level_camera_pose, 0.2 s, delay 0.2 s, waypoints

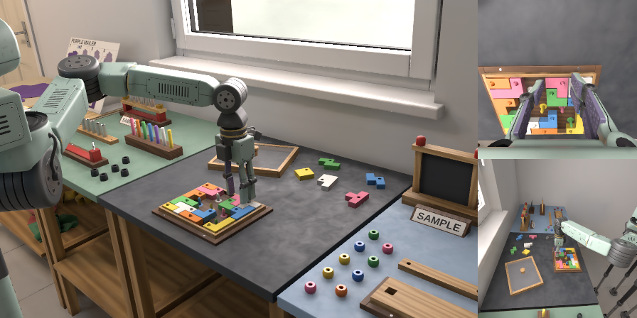R -42 548 1053, 0 100 0, 70 0 -71, 48. Base. Camera 590, -3 40 92, 100 8 0
R490637513500600500570500429048 B500500500

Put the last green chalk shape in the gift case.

R490630513500600500571500429048
